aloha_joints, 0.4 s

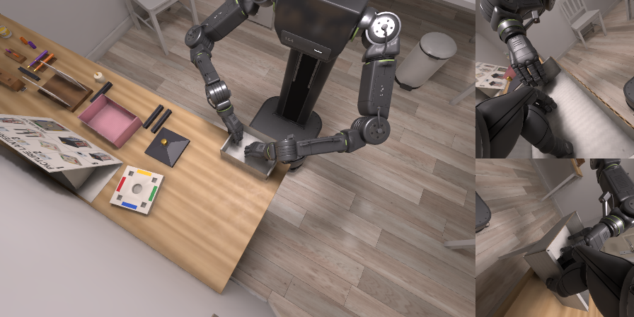R joints 42 42 -55 109 63 -64 -43, 486 -106 831, 32 -11 -94, 3 99 -11, 12, tips 14 35 103, 17 60 104, 3 60 104, -11 58 102, -23 85 87. L joints 54 29 -66 87 83 -63 -44, 499 27 813, 0 -1 -100, -2 100 -1, 60, tips 12 -2 104, 18 -74 105, 3 -75 105, -10 -77 102, -23 -78 90. Torso joints 694. Base. Camera 869 167 1734, -32 -20 -93, -51 86 -2
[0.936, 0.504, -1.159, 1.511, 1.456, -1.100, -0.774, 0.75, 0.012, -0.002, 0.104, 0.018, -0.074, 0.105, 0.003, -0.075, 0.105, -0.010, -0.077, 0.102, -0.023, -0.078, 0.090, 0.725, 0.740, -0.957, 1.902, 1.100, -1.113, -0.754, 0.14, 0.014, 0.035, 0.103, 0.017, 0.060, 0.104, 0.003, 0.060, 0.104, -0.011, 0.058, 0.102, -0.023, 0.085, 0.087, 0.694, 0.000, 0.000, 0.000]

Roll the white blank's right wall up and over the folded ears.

[0.930, 0.499, -1.165, 1.500, 1.450, -1.097, -0.779, 0.75, 0.012, -0.003, 0.105, 0.017, -0.076, 0.105, 0.003, -0.076, 0.105, -0.010, -0.077, 0.102, -0.023, -0.078, 0.090, 0.734, 0.760, -0.810, 1.742, 1.585, -1.129, -1.015, 0.00, 0.014, 0.046, 0.100, 0.017, 0.054, 0.104, 0.003, 0.054, 0.103, -0.011, 0.057, 0.102, -0.024, 0.083, 0.089, 0.694, 0.000, 0.000, 0.000]
